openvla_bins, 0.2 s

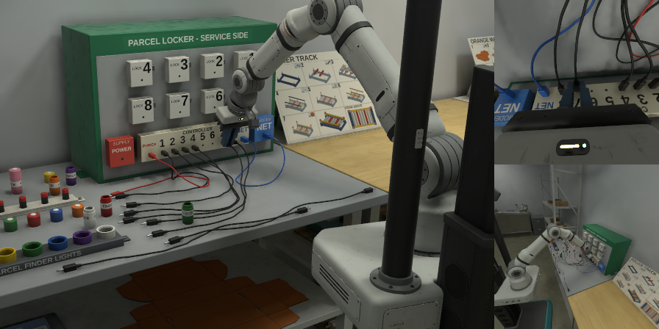R -56 -67 1833, -27 71 65, -83 17 -53, 11. Base. Camera 618, 2 -95 -33

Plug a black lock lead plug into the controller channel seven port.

128 128 129 128 128 128 0 128 128 128
